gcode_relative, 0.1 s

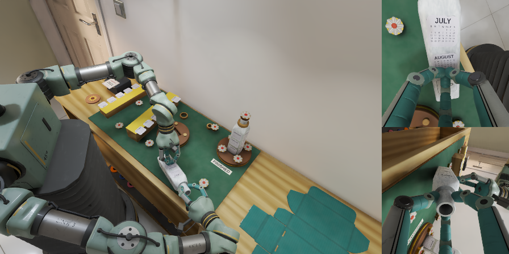R 561 -157 122, -36 87 -35, 19 43 88, 23, tips 0 -19 146, 16 10 146, -17 10 146. L 513 -13 111, 1 -36 -93, -73 -64 24, 0, tips 0 7 146, 6 -4 146, -7 -4 147. Base. Camera 492 -510 898, 14 65 -75, 99 -16 4

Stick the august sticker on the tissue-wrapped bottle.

T1 G91 G1 X0.0 Y0.0 Z0.0 A0.0 B0.0 C0.0 S8.0
T2 G91 G1 X0.9 Y-0.5 Z0.8 A1.1 B0.8 C0.1 S0.1
